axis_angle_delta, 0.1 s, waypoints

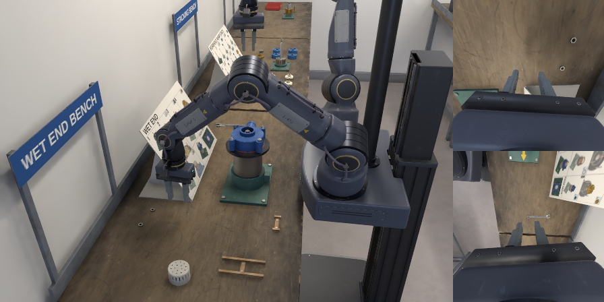R 402 -306 402, 0 0 -100, 99 15 0, 25. L 551 215 83, 0 0 -100, 99 -11 0, 42. Base. Camera 181 1218 888, 18 -84 -52, -98 -19 -3

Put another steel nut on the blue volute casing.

right position: -0.1 -0.1 0.0; rotation: -0.32 -0.94 0.06 0.5
left position: 7.2 -0.9 -3.8; rotation: -0.01 -0.03 1.00 4.7
base: 0.0 0.0 0.0
